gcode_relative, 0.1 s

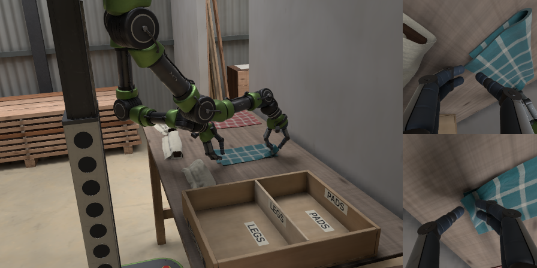R 672 14 47, 1 10 -99, -94 33 2, 21, tips 0 -19 145, 12 18 146, -12 19 146. L 407 -2 52, 41 -7 -91, 72 63 28, 20, tips 0 19 145, 12 -18 146, -12 -18 146. Base. Camera -13 -1382 685, 23 91 -35, 97 -26 -4

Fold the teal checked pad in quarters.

T1 G91 G1 X-0.8 Y1.0 Z-1.1 A-0.4 B0.4 C0.1 S20.4
T2 G91 G1 X1.0 Y0.3 Z0.2 A0.9 B1.4 C-3.3 S19.7
